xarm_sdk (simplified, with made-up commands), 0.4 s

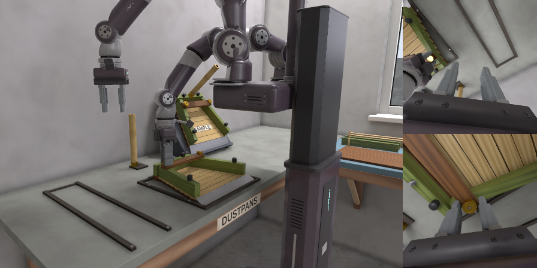R 280 268 90, 0 1 -100, -90 43 0, 35. L 332 435 289, 1 -1 -100, 71 70 0, 43. Base. Camera -456 922 388, 64 -74 -20, -75 -66 0
right.set_servo_cartesian([279.9, 268.1, 89.9, 179.9, 0.5, -115.6])
right.set_gripper_position(312)
left.set_servo_cartesian([332.4, 434.8, 289.1, 180.0, 0.5, 134.8])
left.set_gripper_position(390)
base.move(0.0, 0.0, 0.0)

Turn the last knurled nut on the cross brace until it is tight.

right.set_servo_cartesian([280.6, 267.5, 89.7, 180.4, 0.3, -63.3])
base.move(-0.1, -0.1, 0.0)
